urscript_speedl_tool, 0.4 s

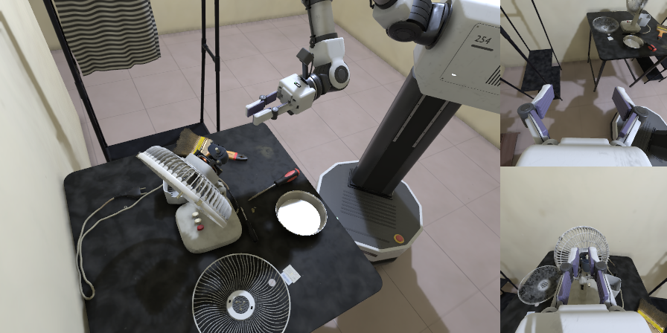R 55 425 500, -81 10 -58, -58 -3 81, 17. L 844 473 278, -81 51 -28, -31 2 95, 96. Camera 1533, 8 77 64, 100 -10 0

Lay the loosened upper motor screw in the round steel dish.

speedl(in_tool([-0.027, 0.065, 0.078, 0.06, -0.65, -0.28]), a=5) # right
rq_move(212) # right
speedl(in_tool([0.000, 0.000, 0.000, 0.00, 0.00, 0.00]), a=5) # left
rq_move(0) # left
